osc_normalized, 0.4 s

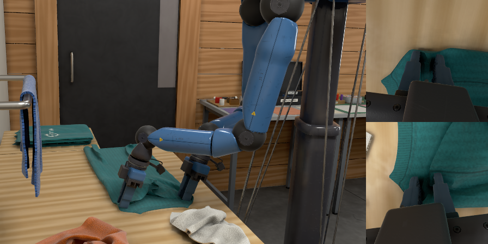R 309 48 820, 33 19 -93, 51 -86 0, 22. L 504 120 819, 31 10 -94, 33 -94 1, 22. Base. Camera 328 1358 1384, 0 -97 -23, -100 -1 4

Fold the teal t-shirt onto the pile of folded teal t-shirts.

[-0.002, 0.002, 0.005, -0.004, -0.002, 0.000, 0.69, -0.003, -0.004, -0.001, 0.000, 0.000, 0.000, 0.67, 0.000, 0.000, 0.000]
